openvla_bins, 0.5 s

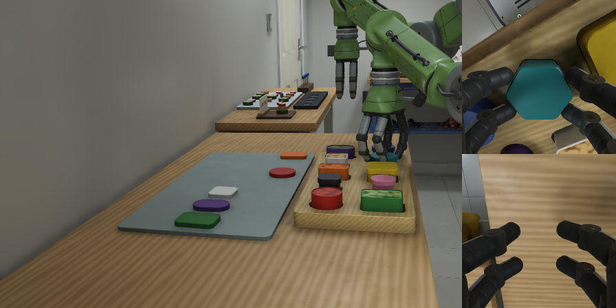R 330 -175 1474, 5 97 24, -27 25 -93, 31, tips 18 -24 147, 18 24 146, -18 24 146, -18 -24 146. L 325 1 1107, 5 97 24, -73 20 -65, 44, tips 20 30 145, 18 -30 145, -18 -29 145, -18 30 145. Base. Camera 342, -5 -97 -24

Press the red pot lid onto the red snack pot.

128 128 128 128 128 128 65 128 128 128 128 128 128 128 128 128 128 128 128 127 121 126 128 128 128 124 127 136 129 128 120 129 128 119 129 128 136 129 128 128 128
